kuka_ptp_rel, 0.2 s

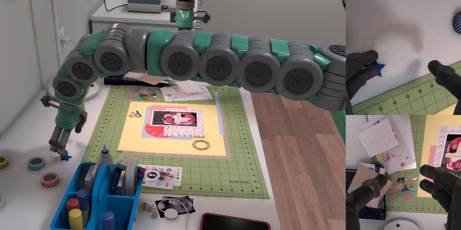R joints 3 12 8 19 -16 22 -106, 640 -349 925, 1 -4 -100, -18 98 -4, 45, tips 0 -31 146, 12 30 146, -12 31 147. L joints -16 28 7 1 15 25 77, 905 34 783, 23 -29 -93, -25 -94 23, 68, tips 0 43 143, 12 -42 144, -12 -42 144. Camera 529 900 1377, 9 -87 -49, -99 -13 4

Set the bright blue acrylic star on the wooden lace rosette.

R: GRIP(45.3)
L: PTP_REL {A1 -0.05, A2 -0.16, A3 0.01, A4 0.48, A5 -0.05, A6 -0.57, A7 -0.52}
L: GRIP(67.8)
